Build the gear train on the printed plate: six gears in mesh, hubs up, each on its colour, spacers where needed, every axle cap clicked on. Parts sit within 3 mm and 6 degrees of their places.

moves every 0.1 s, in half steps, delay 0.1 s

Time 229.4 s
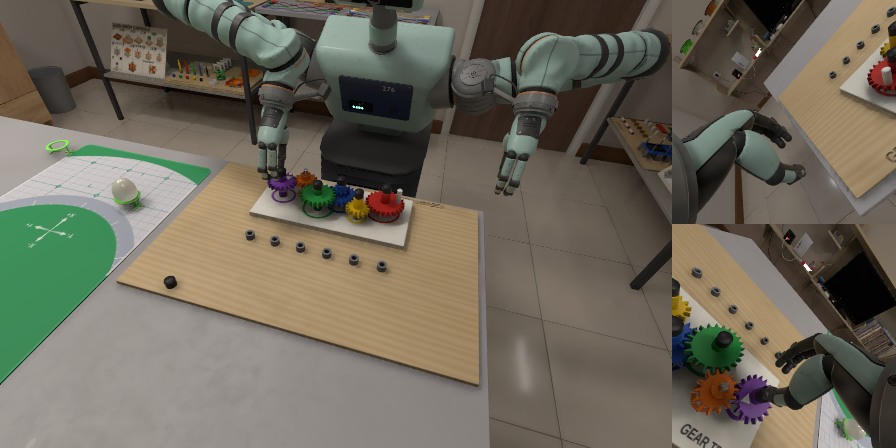C542 R474593392500600501470501405028t512519604i520559605m505560605e420533457 L575587377500600499530501595035t513485604i520437606m505437606e649548432

R488482487
R470484463
R453494439t499501500
R443506427
R440512422t499501499
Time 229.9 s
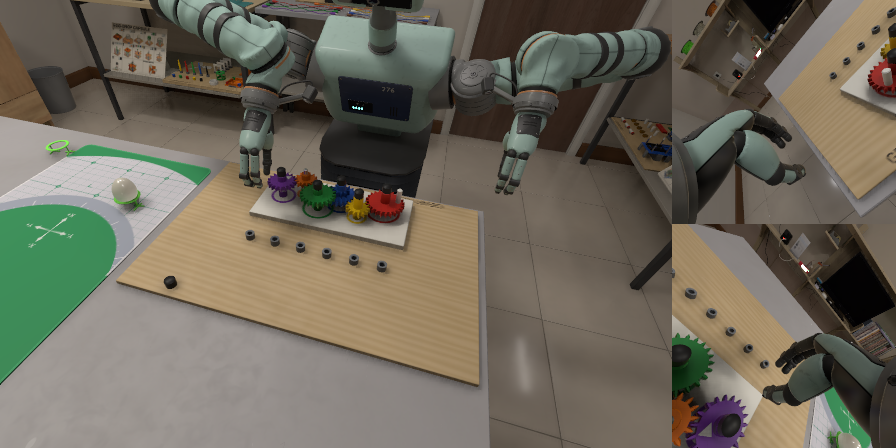C542 R466591381500600500470500405029t514518605i520559605m505560605e420535456 L575586377500600499530501595035t513485604i520437606m505437606e649548433

R439514420
R439516420
R440518422
R440520422
R440524422
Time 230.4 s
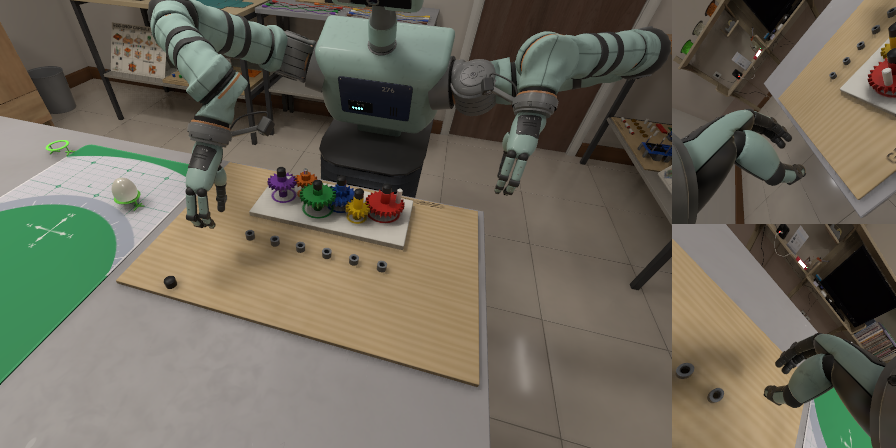C542 R449596359500600501470501405028t513519604i520559605m505560605e421542449 L575586377500600499530501595035t513485604i520437606m505437606e649548433

R443526425
R449526434
R457526446
R473522466
R488518487
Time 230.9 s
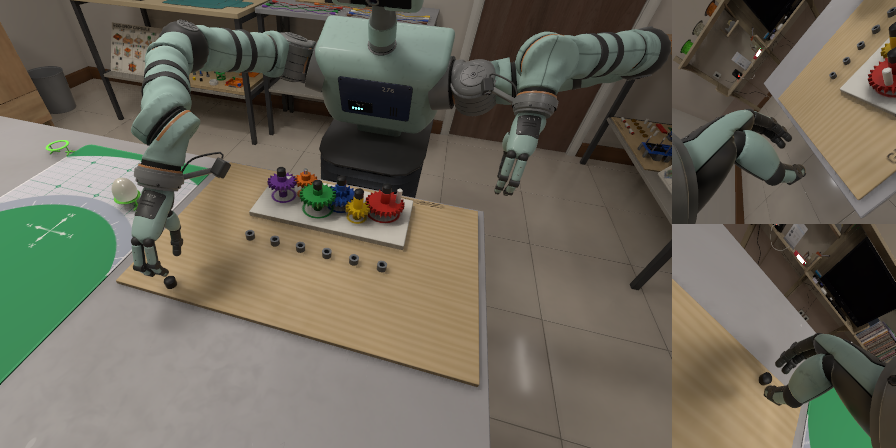C542 R435604341500600501470501405028t513519604i520559605m505560605e427552438 L575586377500600499530501595035t513485604i520437606m505437606e649548433

R496514499
R501510502
R501508502
hold
hold
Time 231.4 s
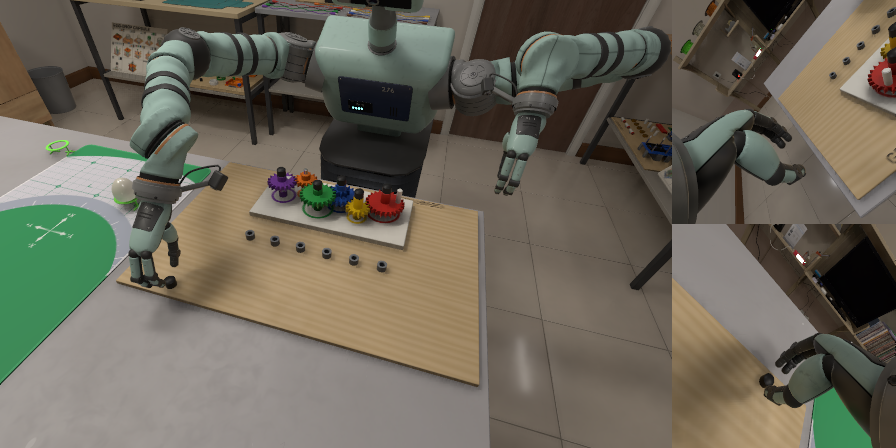C542 R435607340500600500470500405028t513519604i520559605m505560605e427555436 L575586377500600499530501595035t513485604i520437606m505437606e649548433

hold
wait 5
R501508504
R501518504
R501518504499500498500
R501514504
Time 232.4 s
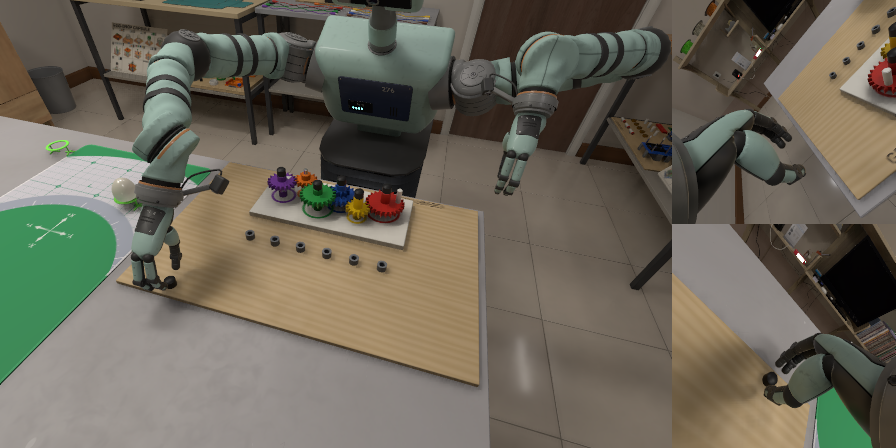C542 R435610340500600500470500405028t513519604i520559605m505560605e427556436 L575586377500600499530501595035t513485604i520437606m505437606e649548433

R501508504
R499504502
hold
hold
Rt499502500i500498500m500497500
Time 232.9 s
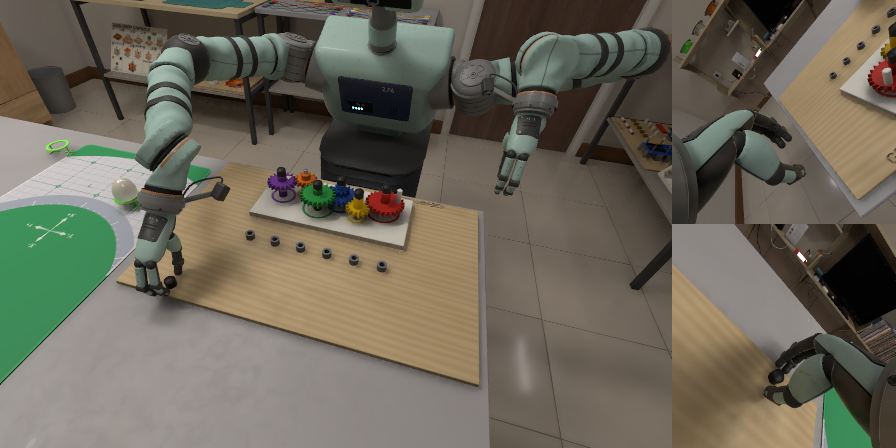C542 R435612340500600500470500405028t513519604i520559605m505560605e427558436 L575586377500600499530501595035t513485604i520437606m505437606e649548433

Rt499504500i500496500m500495500
Ri500496500m500495500
Rt500504500i500496500m500495500
Rt500504500i500496500m500495500
Ri500496500m500495500
Rt500503500i500496500m500495500
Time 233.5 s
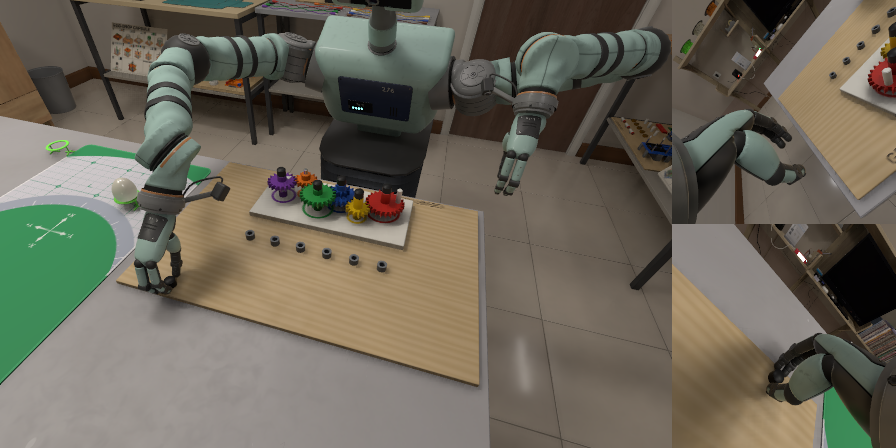C542 R435612340500600500470500405017t513524604i520554605m505553605e427558436 L575586377500600499530501595035t513485604i520437606m505437606e649548433

Rt500504500i500495500m500495500
Rt500499500i500495500
Rt500502500i500499500m500498499
R501498504t500505498i500500499
Rt501508498i500499499m500497498
